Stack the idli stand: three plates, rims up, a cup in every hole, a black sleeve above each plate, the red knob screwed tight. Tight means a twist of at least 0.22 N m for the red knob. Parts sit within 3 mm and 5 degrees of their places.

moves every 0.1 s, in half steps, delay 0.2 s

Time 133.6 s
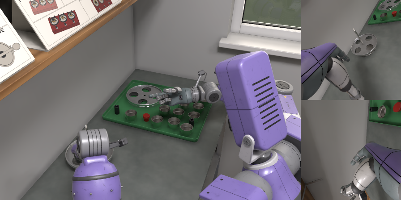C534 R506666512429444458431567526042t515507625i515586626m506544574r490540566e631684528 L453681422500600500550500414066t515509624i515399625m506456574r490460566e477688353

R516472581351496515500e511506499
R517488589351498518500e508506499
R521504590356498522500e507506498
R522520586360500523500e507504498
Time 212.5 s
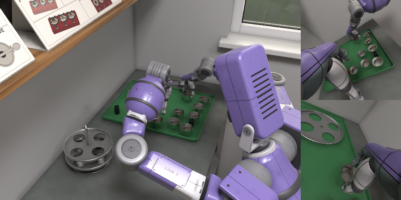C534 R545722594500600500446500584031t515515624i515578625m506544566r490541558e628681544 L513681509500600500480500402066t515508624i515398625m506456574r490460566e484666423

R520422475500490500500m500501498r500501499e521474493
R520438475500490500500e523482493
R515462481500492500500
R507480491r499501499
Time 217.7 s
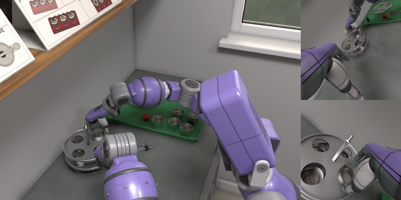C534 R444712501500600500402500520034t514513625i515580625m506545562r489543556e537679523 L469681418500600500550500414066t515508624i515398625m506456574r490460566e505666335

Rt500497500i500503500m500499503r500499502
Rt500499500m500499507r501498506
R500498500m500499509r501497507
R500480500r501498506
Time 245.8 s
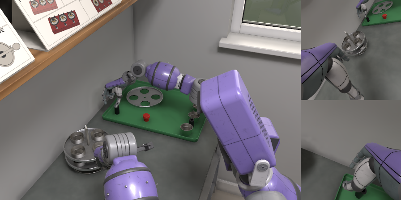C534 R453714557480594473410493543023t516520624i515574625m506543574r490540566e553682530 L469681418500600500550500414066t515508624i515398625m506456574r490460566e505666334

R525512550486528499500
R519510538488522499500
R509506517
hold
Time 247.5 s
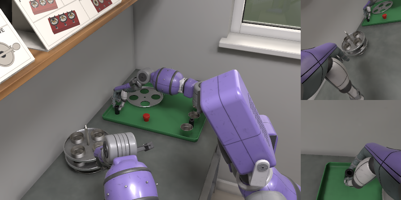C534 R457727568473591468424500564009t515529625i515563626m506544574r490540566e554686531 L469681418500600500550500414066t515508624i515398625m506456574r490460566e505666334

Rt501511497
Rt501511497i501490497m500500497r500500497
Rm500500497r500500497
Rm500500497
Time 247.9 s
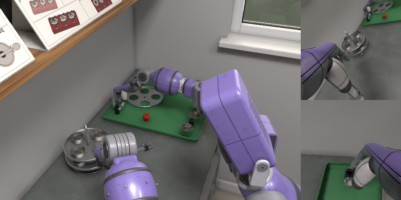C534 R457727568473591468424500564008t515530624i516562625m507544571r490540563e554686531 L469681418500600500550500414066t515508624i515398625m506456574r490460566e505666334

R500496500m500500497r500500497
R500478500
R500456497m500500497r500501497
R497430488
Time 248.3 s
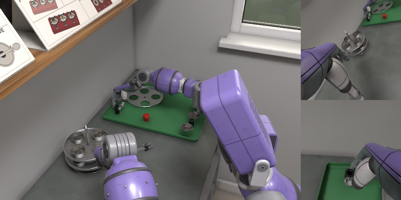C534 R457725568473591467423500564008t515530624i515563625m507544567r490540559e554686531 L469681418500600500550500414066t515508624i515398625m506456574r490460566e505666334

R493414474t501510498m500500497r500501498e502474501
R485422445e504476501
R477442419e507486501
R473452405m500501499r500501499e503492500
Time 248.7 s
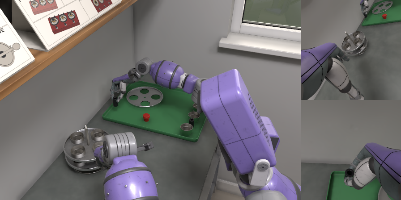C534 R456710562473591468424500564008t515530624i515563625m507544564r490541557e554681531 L469681418500600500550500414066t515508624i515398625m506456574r490460566e505665334

R471454404e494488495
R473456405
R472456402
R472458402
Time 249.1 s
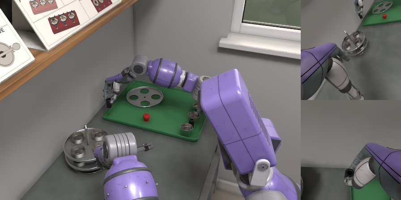C534 R450700541473591468424500565008t515530624i515563625m507545563r490542556e553679530 L469681418500600500550500414066t515508624i515398625m506456574r490460566e505665334

R472456402
R473456405
R474458403e462474480
R474458403e456468475
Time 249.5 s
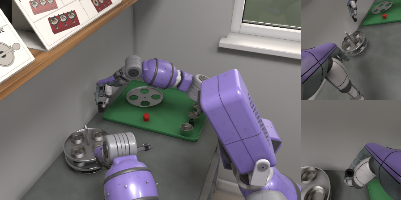C534 R444690520473591468424500565008t515530624i515563625m507545563r490542556e546676527 L469681418500600500550500414066t515508624i515398625m506456574r490460566e505665334

R474456403e454468471
R473460408
R474464416
R482482435
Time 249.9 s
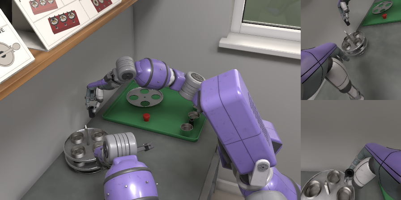C534 R439681500473591468424500565008t515530624i515563625m507545563r490542556e537669521 L469681418500600500550500414066t515508624i515398625m506456574r490460566e505665334

R490498461
R495504483
hold
hold
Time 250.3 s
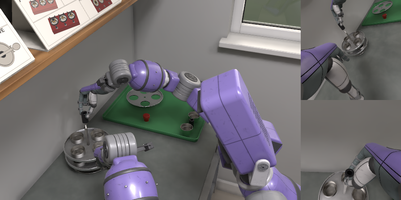C534 R436679490473591468424500565008t515530624i515563625m507545563r490542556e532667517 L469681418500600500550500414066t515508624i515398625m506456574r490460566e505665334

R500512500
R500522497
R500526497
R500526500
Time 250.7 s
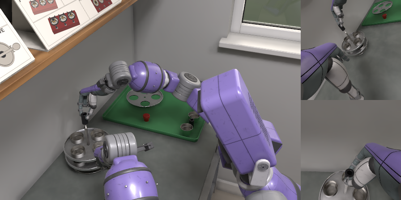C534 R436681489473591468424500564008t515530624i515563625m507545563r490542556e532668518 L469681418500600500550500414066t515508624i515398625m506456574r490460566e505665334

R500526503
R499526502
R500532500
R501542498e511510509
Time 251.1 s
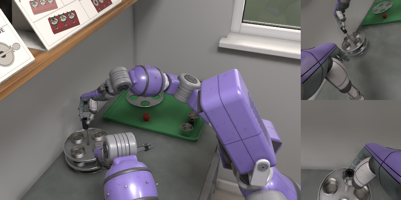C534 R436687490473591468424500564008t515530624i515563625m507545563r490542556e533671519 L469681418500600500550500414066t515508624i515398625m506456574r490460566e505665334

R500554500
R500560500
R500558500
R500552500t500508498i501492498r500501500
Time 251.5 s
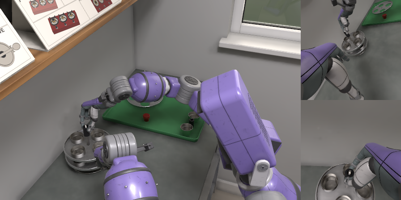C534 R436698489473591468424500564008t515530624i515563625m507545563r490542556e535674521 L469681418500600500550500414066t515508624i515398625m506456574r490460566e505666334

R499540502t500503499i500497499r500501500
R500528500t500499500i500501500r500499500
R500514500t500498500i500501500r500499500
Rt500498500i500502500
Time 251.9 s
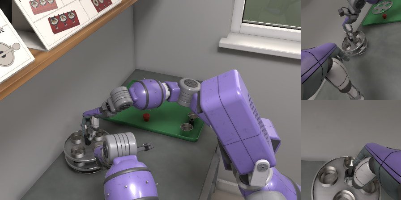C534 R436707489473591468423500564010t515529624i515564625m507545563r490543556e536678522 L469681418500600500550500414066t515508624i515398625m506456574r490460566e505666334

Rt500498500i500502500
Rt500495500i500506500m500500502r500500502
Rt500493500i500507500m500499505r500499505
Ri500506500m500500506r500499505
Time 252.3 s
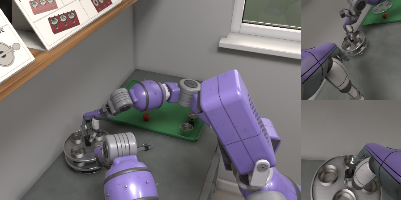C534 R436707489473591468423500564014t515527624i515567625m507545563r490542556e536678522 L469681418500600500550500414066t515508624i515398625m506456574r490460566e505666334

Rm499500506r500499506
Rm499500506r500499505
R502498501i500501500m500499505r500499504 L499500502500498500500
R506486505 L488500509504488498500
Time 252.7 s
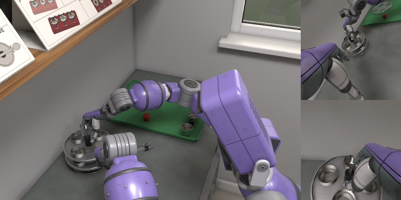C534 R436707489473591468424500564022t515521624i515573625m506544571r490541564e536678522 L469681418500600500550500414066t515508624i515398625m506456574r490460566e505666334

R510470510r500500501 L479498517507478498500
R513454515 L472498523508470496500
R517444521e512480504 L469498527509466495500
R520442523e516476505 L469500527509466495500
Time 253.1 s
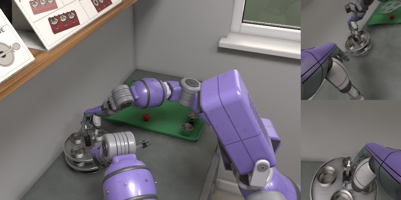C534 R438702491473591468424500564023t515521624i515574625m507543574r490540566e537677523 L465681421501600505562503422066t515508624i515398625m506456574r490460566e504665337

R520444523500498500500t501496500i500503500 L467500525510464497500
R512456517501492498500t501491500i500509500 L467500525510464497500
R500466510503484500500t500486500i500514500 L466498527508464496500e498484532
R489478501503476500500t500483500i500517500 L466498527509466495500e499486530
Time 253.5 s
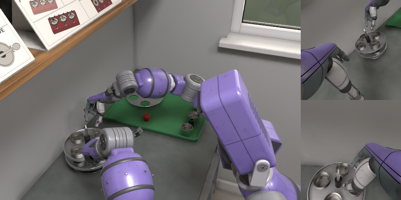C534 R442690496474591467422500563028t515517624i515577625m507543574r490540566e540673524 L459681427503599512581505441066t515508624i515398625m506456574r490460566e503663343

R484484498504470498500t500482500i500517500 L468498528511466496500e499488530
R481486492504470498500t500484500i500514500 L469500527510464497500
R479486491503470500500i500509499 L469500527508464496500
R481488492504468498500 L469498527508466496500
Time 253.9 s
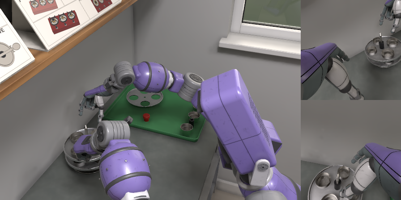C534 R439686495481592465411499546060t515496624i515598625m507543574r490540566e537671522 L451680433502598520593505464066t515508624i515398625m506456574r490460566e503660350

R479488494504468498500 L469498527510466497500
R479486491504468498500 L469500527510464497500
R481488492503470500500 L467500525509464495500
R481486492503470500500 L469500527509464495500
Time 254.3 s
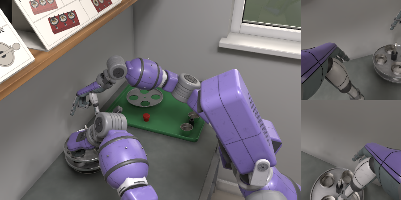C534 R435683494491593464403500523066t515491624i515602625m507543574r490540566e531670517 L444680439499596527599504490066t515508624i515398625m506456574r490460566e503659360

R479488494504470498500 L471500528510466497500e512482555
R481488492504472498500 L474500523507470498500e516482551
R485490493504476498500 L478496518507476498500e514488547
R492492497 L487498510504486498500
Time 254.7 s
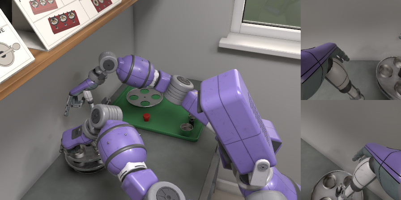C534 R431681492500594465400501501066t515491624i515602625m507543574r490540566e523667509 L438680445495595532599500515066t515508624i515398625m506456574r490460566e505656372

R498498499500496500500
L500500500
R500500500
hold
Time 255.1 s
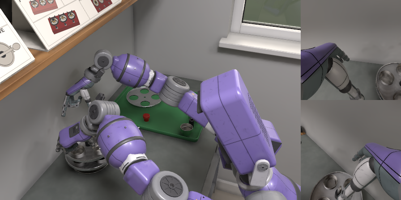C534 R430680492503594466400501495066t515491624i515602625m507543574r490540566e520666507 L436680446494594534598499522066t515508624i515398625m506456574r490460566e506656376

B499496496
B497490489
B495482482
B493476475
B491471470
